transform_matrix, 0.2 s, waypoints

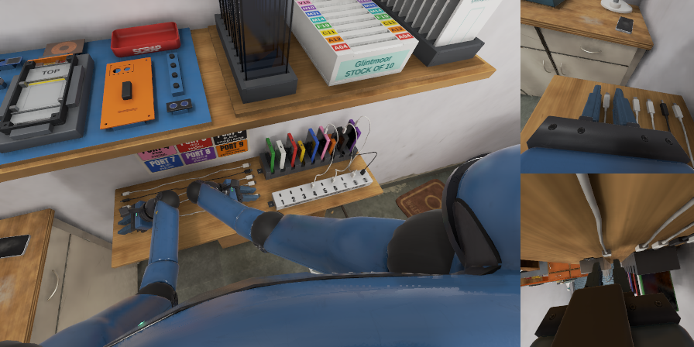R 479 -99 36, 0 -83 -56, 100 1 0, 23. L 479 382 37, 1 87 -50, 100 -1 0, 24. Base. Camera 95 -19 839, 50 -14 -86, -27 -96 0
right matrix: -0.006 1.000 0.003 0.479 0.556 0.006 -0.831 -0.099 -0.831 -0.003 -0.556 0.036; gripper: 0.023
left matrix: 0.004 1.000 0.008 0.479 0.499 -0.009 0.866 0.382 0.866 0.000 -0.499 0.037; gripper: 0.024
base: 0.000 0.000 0.000

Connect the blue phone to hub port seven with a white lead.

right matrix: -0.006 1.000 0.004 0.482 0.557 0.006 -0.830 -0.098 -0.830 -0.003 -0.557 0.027
left matrix: 0.002 1.000 0.001 0.482 0.500 -0.002 0.866 0.383 0.866 -0.001 -0.500 0.027; gripper: 0.020
